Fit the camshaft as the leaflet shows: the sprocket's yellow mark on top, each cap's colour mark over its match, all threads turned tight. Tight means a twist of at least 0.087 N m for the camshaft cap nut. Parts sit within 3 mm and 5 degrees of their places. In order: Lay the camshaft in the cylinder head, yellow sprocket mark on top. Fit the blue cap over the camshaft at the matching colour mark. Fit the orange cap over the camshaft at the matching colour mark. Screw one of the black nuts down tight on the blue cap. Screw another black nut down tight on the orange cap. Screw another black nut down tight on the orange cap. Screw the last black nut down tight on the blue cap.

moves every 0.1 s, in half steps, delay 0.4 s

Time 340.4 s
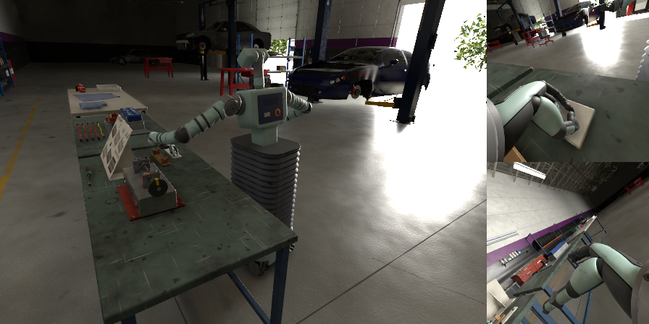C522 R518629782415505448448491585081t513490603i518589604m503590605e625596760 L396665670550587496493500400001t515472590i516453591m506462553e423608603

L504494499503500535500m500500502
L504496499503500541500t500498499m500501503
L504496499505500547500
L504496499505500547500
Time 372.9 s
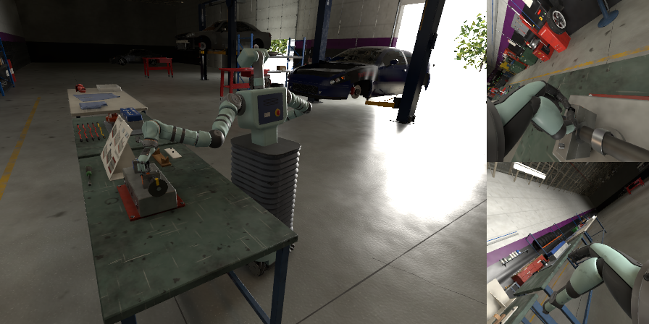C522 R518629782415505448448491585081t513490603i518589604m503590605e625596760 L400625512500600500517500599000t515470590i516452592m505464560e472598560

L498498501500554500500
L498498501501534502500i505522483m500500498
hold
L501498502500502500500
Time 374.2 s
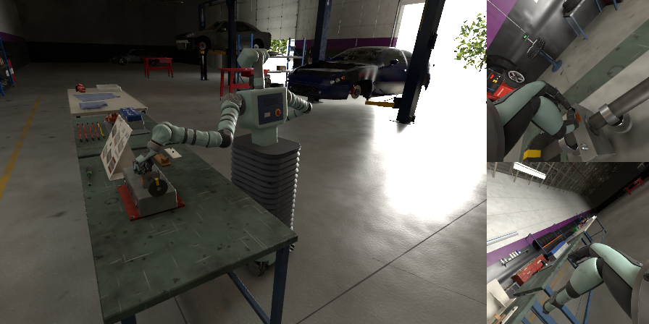C522 R518629782415505448448491585081t513490603i518589604m503590605e625596760 L399625512500600500577501564000t515470590i515451593m505463554e482597558

Lm500500505
Li500499500m500500505
Lm500499504
L500496500
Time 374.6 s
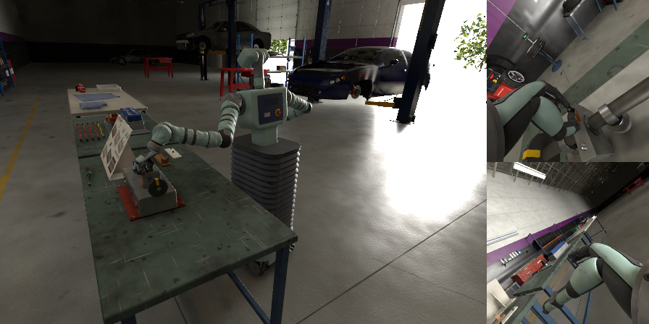C522 R518629782415505448448491585081t513490603i518589604m503590605e625596760 L399625512500600500577500564007t515474590i515446592m505464555e482597558

L500494500
L501488502m500500501
L501484502
L500478500
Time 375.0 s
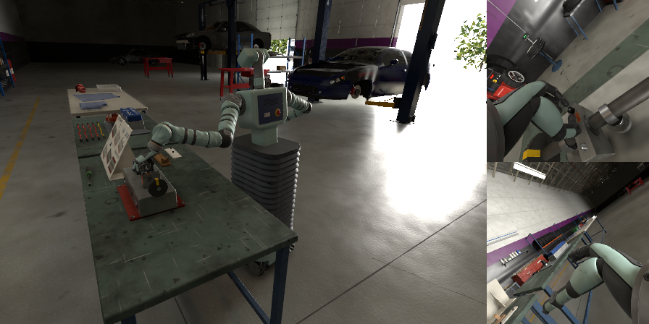C522 R518629782415505448448491585081t513490603i518589604m503590605e625596760 L399625512500600500577500564010t514477590i514444592m505464561e482597558

L500474500
L502478499
L502486499
hold
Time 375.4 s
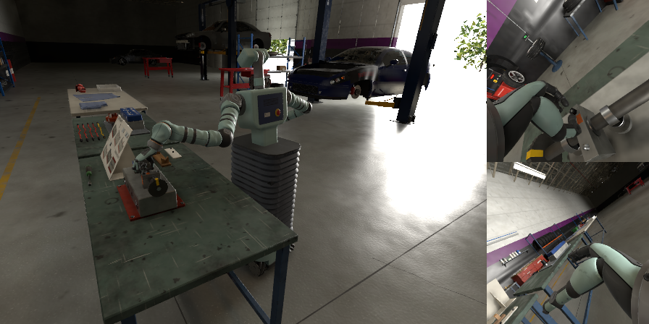C522 R518629782415505448448491585081t513490603i518589604m503590605e625596760 L399623512500600500577500564011t514477590i514444592m505463562e482596558

L501496502
hold
hold
Lt500498501i500503500
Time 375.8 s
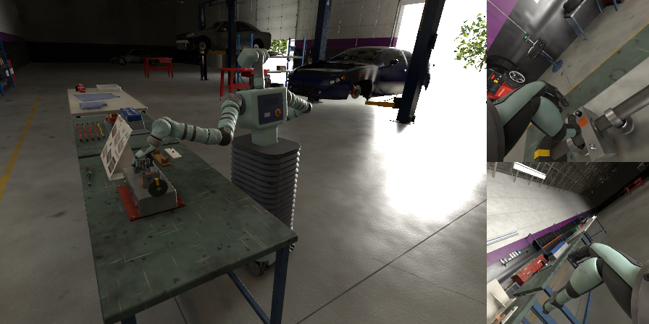C522 R518629782415505448448491585081t513490603i518589604m503590605e625596760 L399619512500600500577501564011t514477590i514444592m505464562e482594557

L500498500t500498500i500503499
Lt501490496i502510495m500500498
Lt500498500i500501500m500500501
Lt501494497i501507497m500500499
Lt500504502i499497502m500500501
Lt500503502
hold
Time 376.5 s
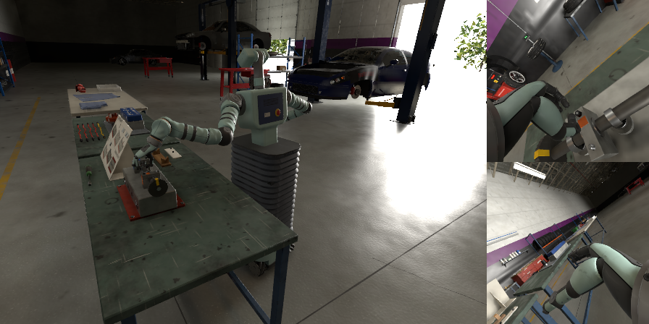C522 R518629782415505448448491585081t513490603i518589604m503590605e625596760 L399620512500600500577500564005t515473590i515448590m505464562e482594557

hold
hold
L500508500
L498518501499500498500
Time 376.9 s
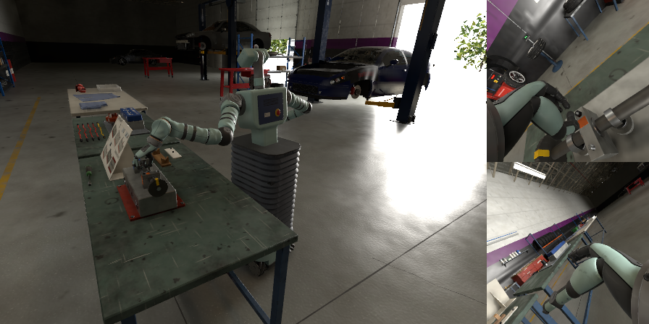C522 R518629782415505448448491585081t513490603i518589604m503590605e625596760 L399620512500600500577500564003t515472590i515449591m505464562e482594557

L499522503
L501520502
L500512500
hold
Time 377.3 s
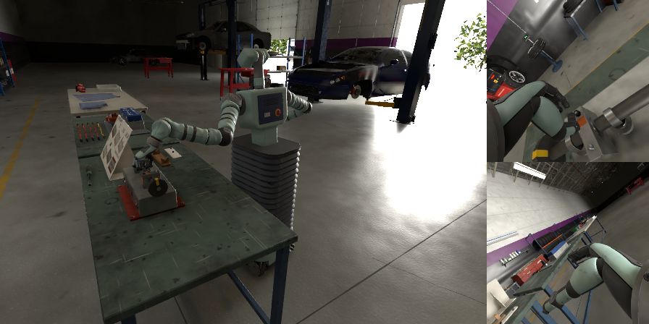C522 R518629782415505448448491585081t513490603i518589604m503590605e625596760 L399621512500600500577500564005t515474591i515448591m505464562e482595557

hold
hold
hold
L504496499
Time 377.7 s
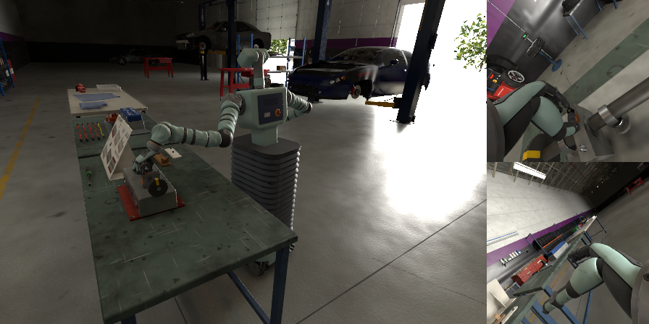C522 R518629782415505448448491585081t513490603i518589604m503590605e625596760 L399625512501600500577500564005t515474591i515448591m505464562e481597558

L512496490
L517496486
L506496519502492499500
L487496550500482500500
L472496532500480500500
L475498493500480500500i501506498
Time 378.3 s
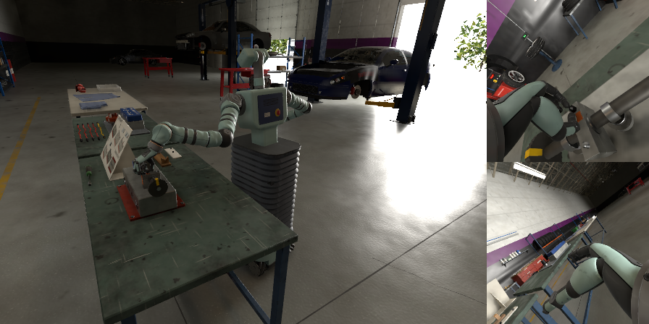C522 R518629782415505448448491585081t513490603i518589604m503590605e625596760 L400625511501600499577500564005t515474591i515448591m505464562e482597558

L499496458500480500500
L524496444500480500500i500501500
L533496473500478500500
L531500505498478501500t495495498
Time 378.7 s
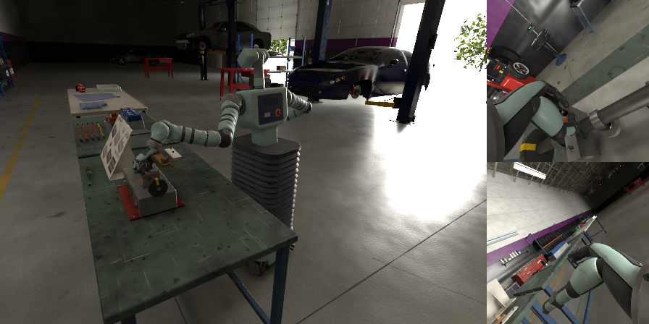C522 R518629782415505448448491585081t513490603i518589604m503590605e625596760 L397625515501600500568500573006t515474591i515446592m505464562e481597558

L498502539498480501500t497496498e500518506
L468498552500480500500t499499499
L464496524500480500500
L478496490500480500500
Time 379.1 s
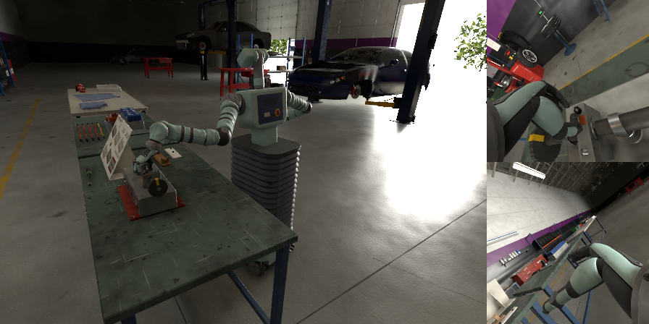C522 R518629782415505448448491585081t513490603i518589604m503590605e625596760 L401624509501600500555500583007t516475592i515448592m505464562e480595558

L512496460500480500500
L542496453500480500500
L541496483500478500500
L523500514500478500500t496495498
